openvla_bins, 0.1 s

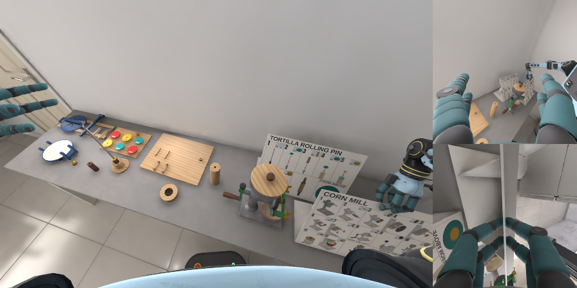R 598 221 565, -14 91 40, -25 36 -90, 0, tips 18 -7 130, 19 5 131, -19 6 131, -19 -7 131. L -369 -78 327, 91 -27 30, 40 54 -74, 112, tips 19 66 131, 19 -66 131, -19 -66 131, -19 66 131. Base. Camera 1623, 0 -61 -79

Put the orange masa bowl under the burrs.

128 128 128 128 128 128 0 128 128 128 128 128 128 128 128 128 128 128 128 128 128 128 128 128 128 255 128 128 128 128 128 128 128 128 128 128 128 128 128 128 128
